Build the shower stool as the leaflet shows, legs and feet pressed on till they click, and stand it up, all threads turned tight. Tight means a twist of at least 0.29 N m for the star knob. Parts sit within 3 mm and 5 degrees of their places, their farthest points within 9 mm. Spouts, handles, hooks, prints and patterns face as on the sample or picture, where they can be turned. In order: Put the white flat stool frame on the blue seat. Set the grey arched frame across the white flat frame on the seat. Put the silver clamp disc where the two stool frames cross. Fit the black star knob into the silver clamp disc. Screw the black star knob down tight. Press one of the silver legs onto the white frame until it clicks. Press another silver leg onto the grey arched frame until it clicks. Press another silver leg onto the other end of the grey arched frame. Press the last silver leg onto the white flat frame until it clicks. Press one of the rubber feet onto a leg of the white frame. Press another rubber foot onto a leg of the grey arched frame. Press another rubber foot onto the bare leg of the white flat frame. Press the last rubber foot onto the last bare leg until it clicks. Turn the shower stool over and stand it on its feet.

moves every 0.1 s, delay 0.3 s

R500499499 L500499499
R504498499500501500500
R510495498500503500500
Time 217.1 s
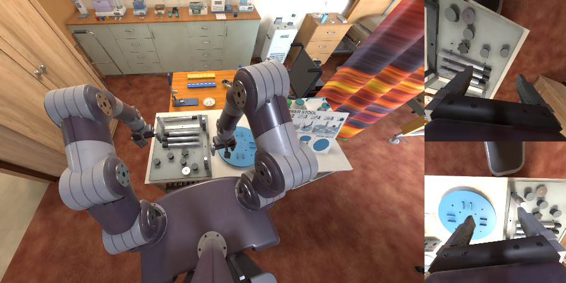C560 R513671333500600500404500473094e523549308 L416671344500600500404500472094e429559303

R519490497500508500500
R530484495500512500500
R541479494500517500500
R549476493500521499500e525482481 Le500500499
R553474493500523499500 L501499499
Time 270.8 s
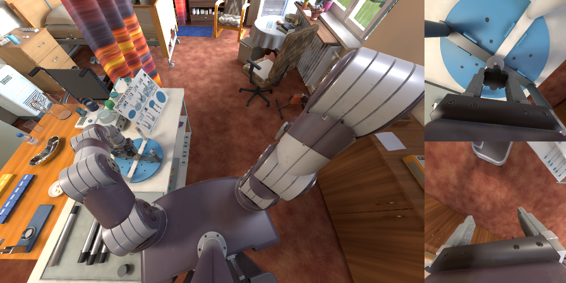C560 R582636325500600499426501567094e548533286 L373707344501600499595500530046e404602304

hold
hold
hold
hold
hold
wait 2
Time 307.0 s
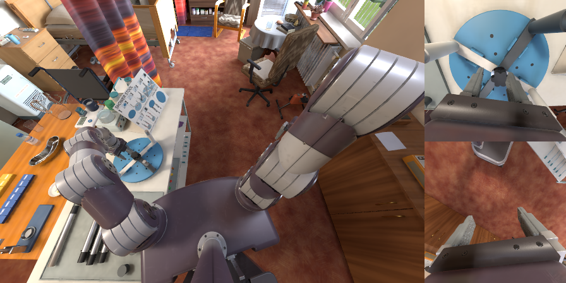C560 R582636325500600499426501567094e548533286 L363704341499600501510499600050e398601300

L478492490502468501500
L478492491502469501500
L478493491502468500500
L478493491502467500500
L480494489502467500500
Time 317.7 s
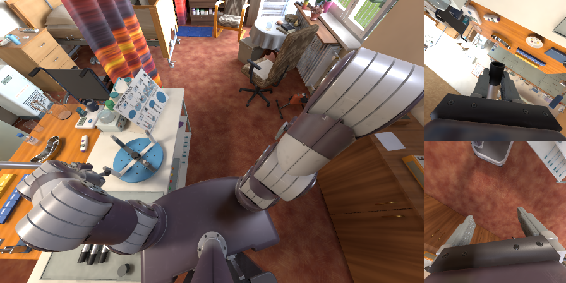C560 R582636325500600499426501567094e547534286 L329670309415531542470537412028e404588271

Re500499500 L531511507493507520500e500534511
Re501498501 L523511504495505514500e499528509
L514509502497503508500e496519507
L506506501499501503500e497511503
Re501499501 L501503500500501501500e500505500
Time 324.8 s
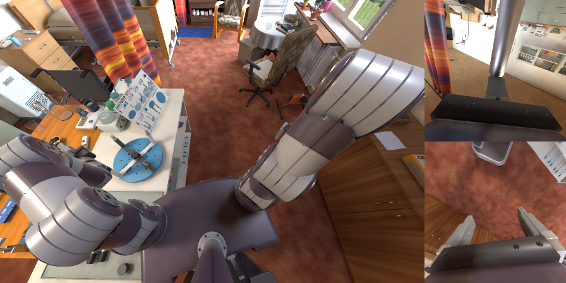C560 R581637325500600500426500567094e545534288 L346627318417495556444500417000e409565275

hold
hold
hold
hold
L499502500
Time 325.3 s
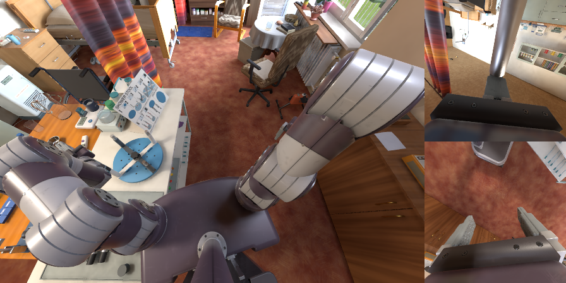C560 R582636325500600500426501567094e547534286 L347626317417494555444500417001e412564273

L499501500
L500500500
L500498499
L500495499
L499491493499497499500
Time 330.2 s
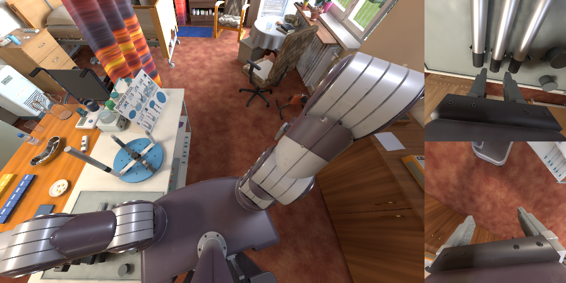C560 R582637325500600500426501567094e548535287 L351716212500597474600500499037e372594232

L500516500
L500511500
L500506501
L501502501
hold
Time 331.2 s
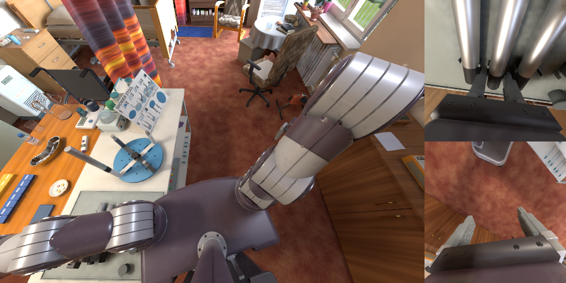C560 R582637325500600500426501567094e548535287 L351730211500597475600500498037e371607231

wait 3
L501497500
L501493500
L501485501
L501478501
L501475500
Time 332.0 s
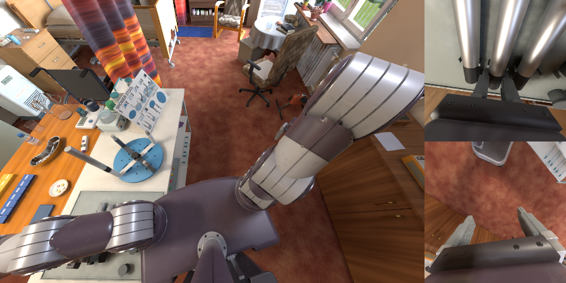C560 R583637325500600500426501567094e548535287 L351729211500597474600500498028e372606231

L502478500
L501484501
L500492501
L501497500
hold
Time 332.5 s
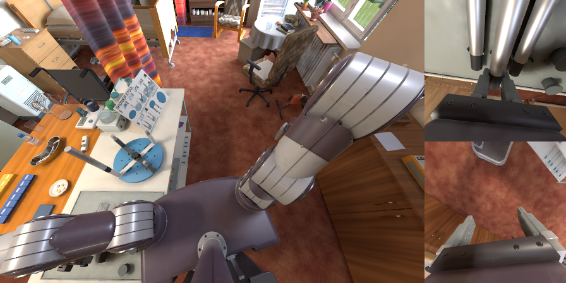C560 R582637325500600500426501567094e547535287 L351718211500597474600500498028e372596231

hold
hold
L503492500500498501500
L506483498499496502500
L510470495498492502500
L514458492497488503500
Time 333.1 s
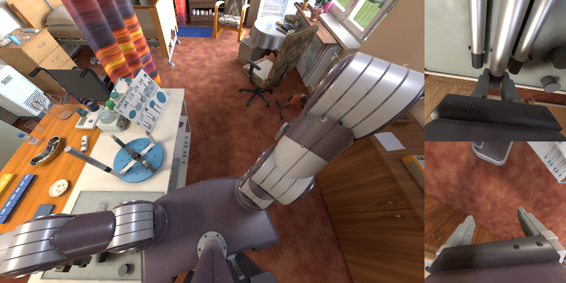C560 R583637325500600500426501567094e548535287 L351717211500597474600500498028e373594232

L517449490496486504500
L519444489495484504500
L519443489495484504500
L518443489495484505500
L517443489495484506500
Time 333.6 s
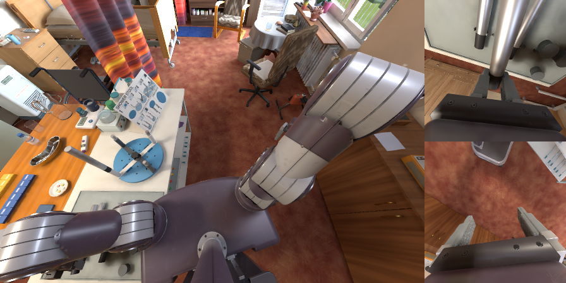C560 R583637325500600500426501567094e548535287 L357697207499595468598507517028e382573232

L518441489495484506500
L518441489495484506500
L517441490495484507500
L515444498495486509500
L513448508494489510500
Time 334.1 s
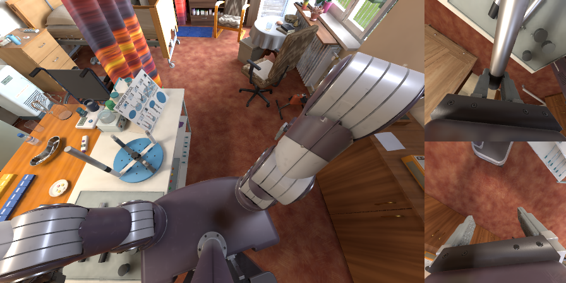C560 R582637325501600500426501567094e547535287 L366665201498591459588521543028e401549235

L507458524495494511500
L501470539496500512500e539488523
Re501499500 L495481551497507513500
L491490558499511513500
L489494562501513513500
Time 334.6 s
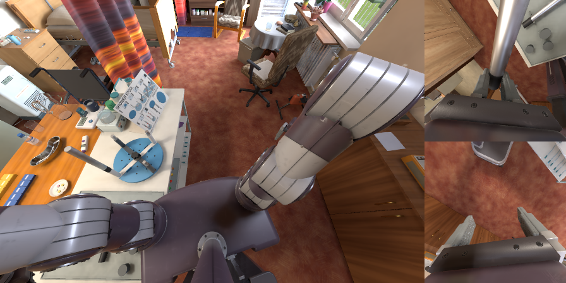C560 R582637325500600500426501567094e547535286 L371639206489585449572542555028e424536246

L490497563502514512500e512499512
L490497563504514512500e507499512
L490496564505514512500e504499512
L491496565507514511500e503501512
L493496567508513511500
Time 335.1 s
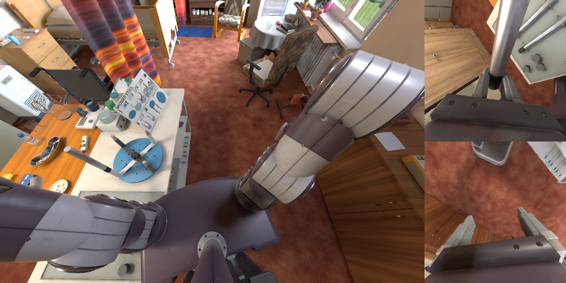C560 R582637325500600500426501567094e547534287 L366634238459578453570560539028e432535253

L495495566509512510500
Re500501500 L496495566510511509500e497502517
L497495565511510509500
L498495566511509509500
L500495567513508508500
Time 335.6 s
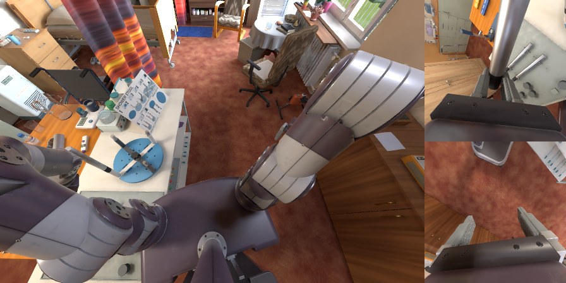C560 R582637325500600500426501567094e547535287 L362632273434571474564570531028e432536261

L502494566514507507500
L503493564514506506500
L504494564514505505500
L504494564515505505500
L503495564516504505500
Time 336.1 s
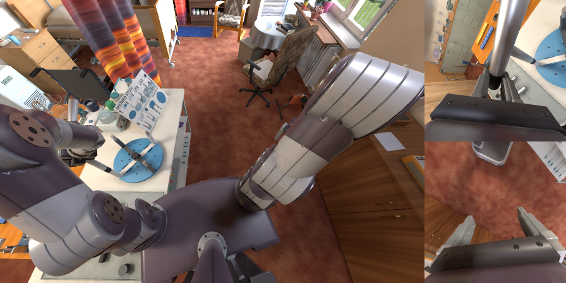C560 R582638325500600500426501567094e547535286 L362630308422563498558572538028e431541273

L501501561518502504500
L499508557520500503500
L492520549521498503500
L485532540522495503500
L480542530523494503500
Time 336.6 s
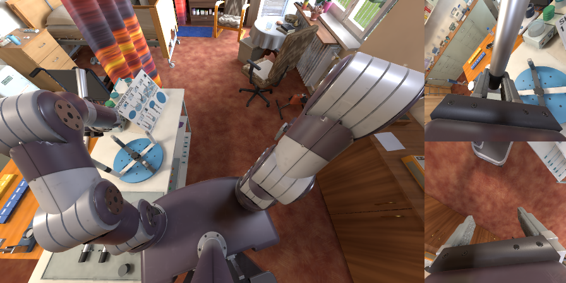C560 R582638325500600500426501567094e547535286 L363629341417553518553563556028e429550288

L477549521523493502500
L475553517523493501500
L475553515523494501500
L476551514522495502500
L478548512521495502500
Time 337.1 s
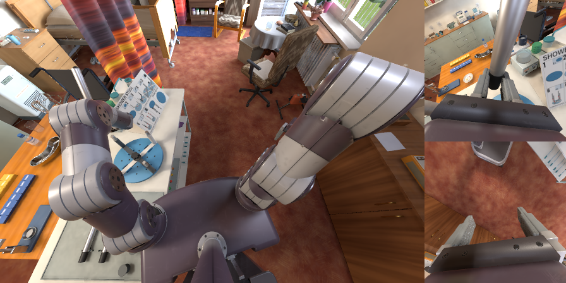C560 R582638325500600500426501567094e547535286 L354647358413541527544541580028e423570302

L483541510517496501500
L488534507513498500500
L493523503508499500500
L497512500
hold
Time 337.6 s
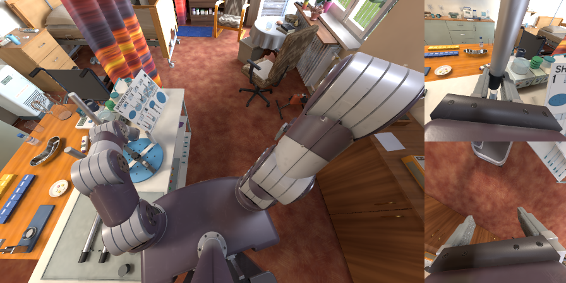C560 R583638325500600500426501567094e548535286 L341676366409527530533506594028e414607311

L501500499501500500500
hold
hold
hold
hold
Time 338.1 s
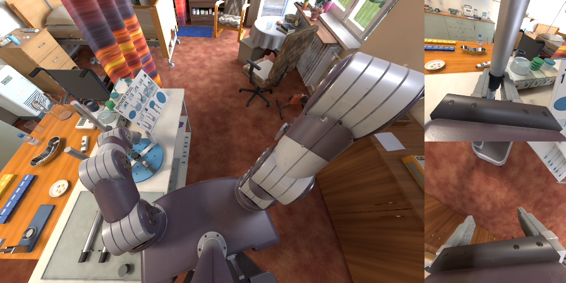C560 R582638325500600499426501567094e548535286 L340681367408526531532501595028e413611311

hold
L500499498
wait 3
L500500498
L500501498
L501503498e499503502
L501505498e499505502
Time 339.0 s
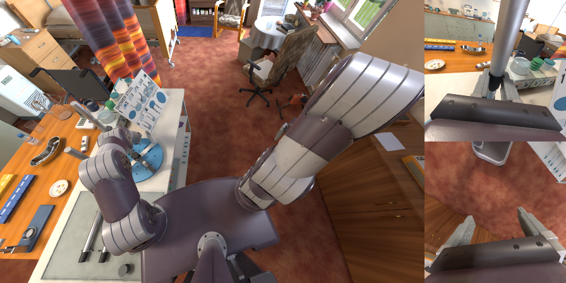C560 R582638325500600499426501567094e548535286 L340681367408526531532500595028e413611311

L501507498e499507502
L500507499
L500507499
L500506498
L499505498
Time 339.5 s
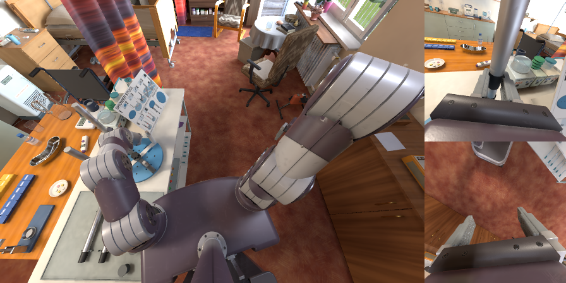C560 R582637325500600499426501567094e547535286 L340683366408526531532500595028e413613312

L499502499
hold
hold
hold
L499501499
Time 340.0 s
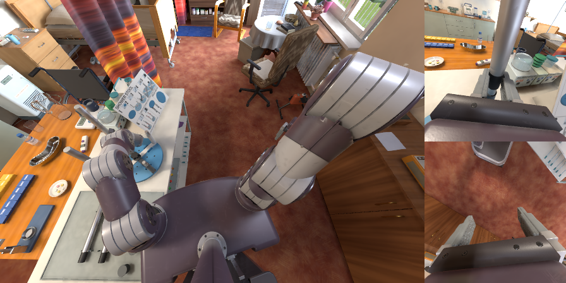C560 R582637325500600499426501567094e547535285 L340686366409526531532500595028e413615312

L499505499
L500511498
L500515498
L499513499
L500509499500500500522
hold
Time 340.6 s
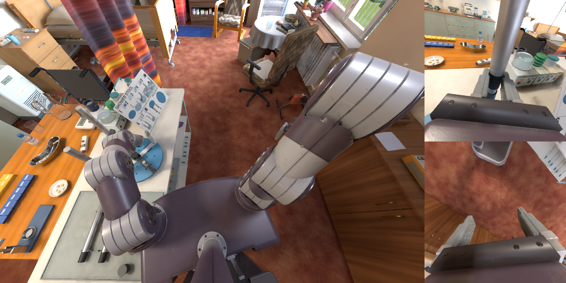C560 R582637325500600499426501567094e547535286 L340689367408525531532500595028e413620312

L500498499
L500485499
L500472499
L500457499
L501446499
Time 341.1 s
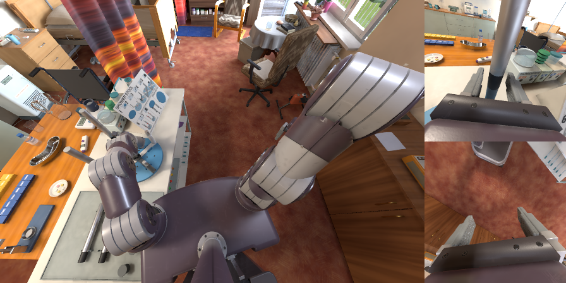C560 R582637325500600499426501567094e547535286 L340692366408526531532500595050e413620312

L501441498
L500441499
L499441499
L500440499
L500440499
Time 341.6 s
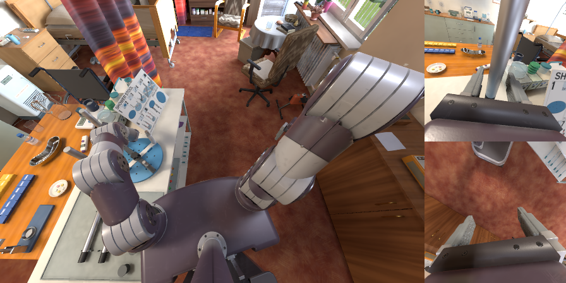C560 R582637325500600499426501567094e547535286 L340666366409526531532500595050e414595309

L500439499500500500500
L501446499
L501455498
L501469498
L501482499500500500460
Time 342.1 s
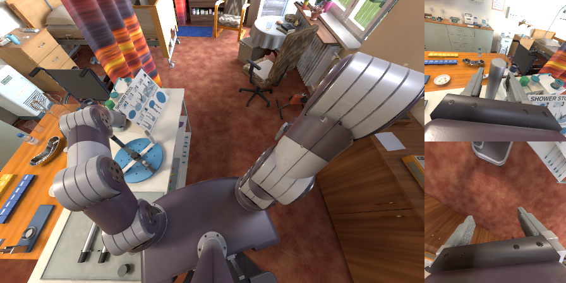C560 R582637325500600499426501567094e547535286 L340634367409526532533500595050e418572302

L502491499500500500460
L501495498500500500462
L501499498
L500502499
L500505499
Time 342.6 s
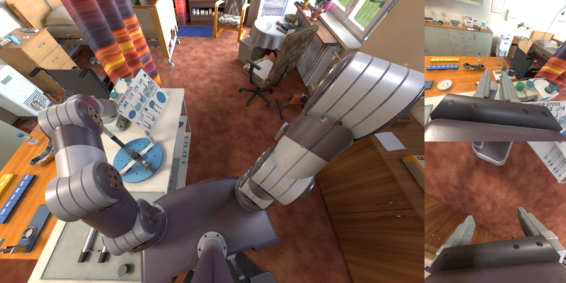C560 R582637325500600499426501567094e547535286 L341623367409526531533501595010e420566299

L500507499
L500510498
L500513498
L500513499
L501515499
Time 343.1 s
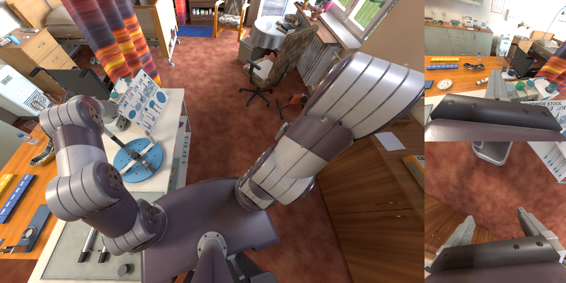C560 R582637325500600499426501567094e547535286 L341625367409526531533501594000e419568300

L501521498
L499527498
L497529499
L497531499497500495500
hold
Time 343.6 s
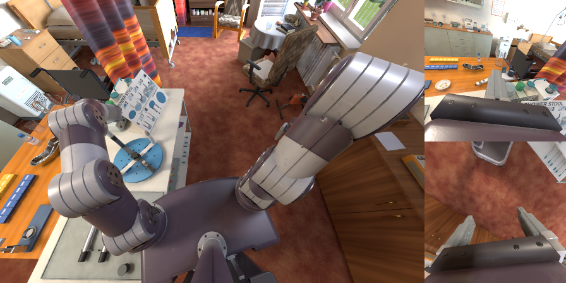C560 R582637325500600500426500567094e546535287 L340628367408522532533499595000e417571303

hold
hold
L497532499
L497531499
R495499503 L495504503500500500510
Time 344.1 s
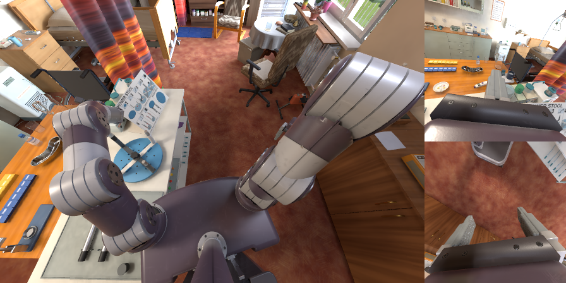C560 R581637326500600500426500567094e545535288 L339628368407518532532498595000e416573304

L495504503500500500505
L495504503499500497500
L500504499
R502500498
L501504497499500498540
L499501498499500499540
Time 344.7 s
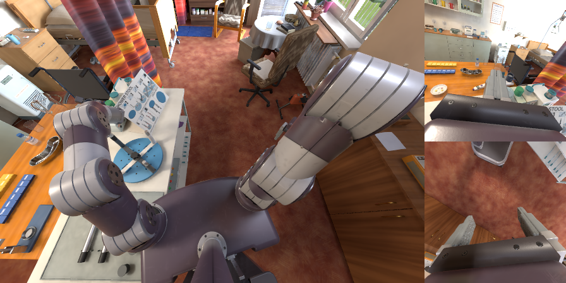C560 R582637325500600499426501567094e547535285 L340628368407515532533498595000e419573302

L498496498498500499539
L496488495496501500500
L494482489491502502500
L490478480484503504500
L486478472477505505500
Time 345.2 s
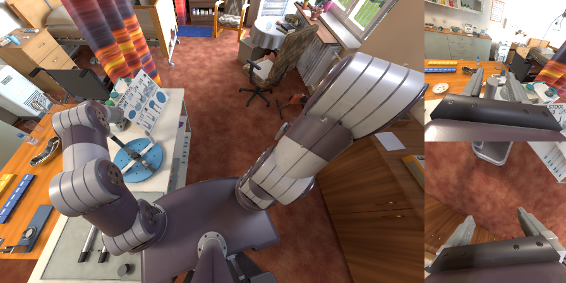C560 R582637325500600499426501567094e547535286 L341627367407518532533500594051e419571301

L482480467472506506500
L480483465470507507500
L480485464469507507500
L482487463469507506500
L485490462470507505500
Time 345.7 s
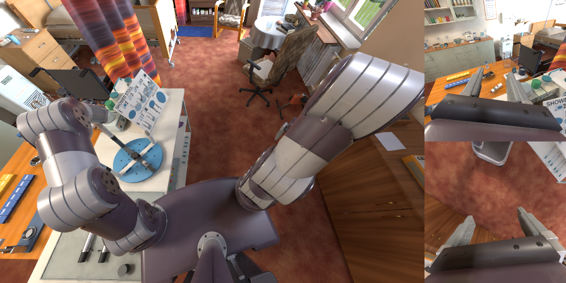C560 R582637325500600499426501567094e547535286 L334617357408522533539533586051e417561292

L488493459469508505500
L492498456469508504500
L495502453469508503500
L498505451469509502500
L499507450470509501500
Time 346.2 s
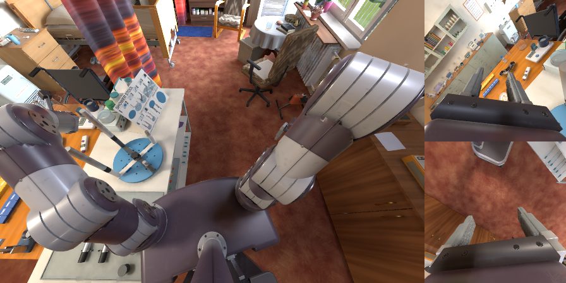C560 R582637325500600499426501567094e547535286 L325611336410531531543578545051e416551279

L500509447470510501500
L501510446469510500500
L502510444469510498500
L501510442469511497500
L502510441470511496500
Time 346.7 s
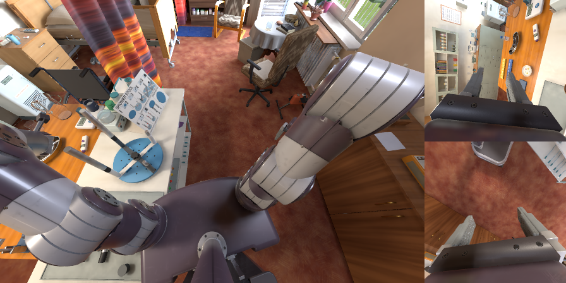C560 R582637325500600499426501567094e547535286 L324614310414544526542590487051e419544266

L502510442471511496500
L504513442471513494500
L505516442471514492500
L508522446472516491500
L510529452474517491500
